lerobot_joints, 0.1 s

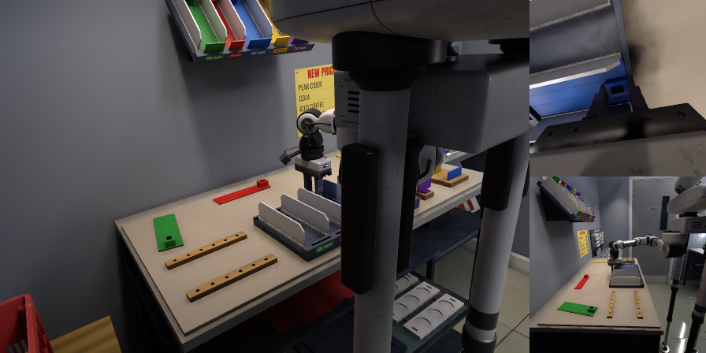R joints 85 92 -90 121 -89 89 -53, 617 -167 48, 0 0 -100, 100 0 0, 34. Torso joints 638. Base. Camera -126 440 484, 80 -48 -36, -54 -84 -9
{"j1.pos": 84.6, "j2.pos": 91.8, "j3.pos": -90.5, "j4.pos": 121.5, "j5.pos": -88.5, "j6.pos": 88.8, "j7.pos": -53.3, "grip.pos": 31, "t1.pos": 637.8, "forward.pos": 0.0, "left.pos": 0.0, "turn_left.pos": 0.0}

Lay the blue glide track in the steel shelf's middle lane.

{"j1.pos": 84.6, "j2.pos": 91.8, "j3.pos": -90.5, "j4.pos": 121.5, "j5.pos": -88.5, "j6.pos": 88.8, "j7.pos": -53.3, "grip.pos": 42, "t1.pos": 637.8, "forward.pos": 0.0, "left.pos": 0.1, "turn_left.pos": 0.0}
